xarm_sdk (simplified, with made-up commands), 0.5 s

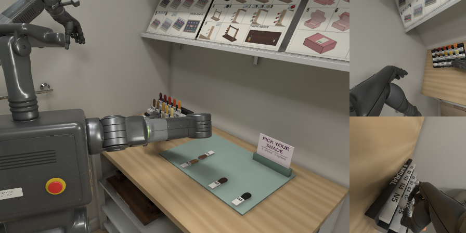R 528 -531 78, 35 -87 -34, 93 37 0, 10, tips 18 29 107, 18 64 108, 7 45 63, -10 43 55, -22 42 51. L 512 -123 508, 7 -4 -100, -86 50 -8, 96, tips 15 12 123, 21 -106 124, 4 -106 125, -13 -107 122, -28 -104 102. Base. Camera -660 -179 650, 87 -30 -39, -31 -95 3
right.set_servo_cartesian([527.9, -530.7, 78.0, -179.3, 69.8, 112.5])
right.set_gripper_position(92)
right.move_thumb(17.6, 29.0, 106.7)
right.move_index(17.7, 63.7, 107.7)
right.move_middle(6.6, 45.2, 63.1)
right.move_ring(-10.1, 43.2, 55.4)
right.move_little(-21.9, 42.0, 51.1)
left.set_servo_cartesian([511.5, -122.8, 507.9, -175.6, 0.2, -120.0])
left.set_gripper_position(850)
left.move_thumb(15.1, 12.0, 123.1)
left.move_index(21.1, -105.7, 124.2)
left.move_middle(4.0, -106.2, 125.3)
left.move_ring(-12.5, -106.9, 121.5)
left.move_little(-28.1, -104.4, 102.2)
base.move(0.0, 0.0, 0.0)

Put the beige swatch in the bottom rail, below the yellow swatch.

right.set_servo_cartesian([527.9, -530.4, 66.1, -179.3, 69.8, 112.4])
right.set_gripper_position(0)
right.move_thumb(17.5, 32.0, 105.2)
right.move_index(18.2, 60.2, 106.2)
right.move_middle(6.6, 45.2, 63.0)
right.move_ring(-10.3, 43.5, 55.2)
right.move_little(-21.5, 41.9, 51.1)
left.set_servo_cartesian([511.5, -122.9, 507.9, -175.5, 0.2, -120.0])
base.move(0.0, 0.1, 0.0)
